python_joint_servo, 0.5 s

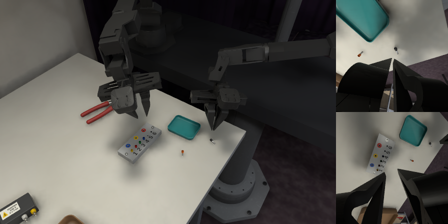R joints 31 38 56 13 83 -11, 501 -154 940, -7 21 -97, -64 74 21, 23. L joints 65 48 55 -23 78 109, 364 -4 859, 36 16 -92, -60 79 -10, 4. Camera 846 181 1433, -57 -41 -71, -58 82 -1
right.servo_j([0.539, 0.664, 0.977, 0.225, 1.455, -0.187])
right.gripper.move(0.023)
left.servo_j([1.141, 0.844, 0.954, -0.408, 1.354, 1.901])
left.gripper.move(0.004)

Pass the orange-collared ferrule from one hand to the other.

left.servo_j([1.089, 0.833, 0.959, -0.343, 1.268, 1.503])
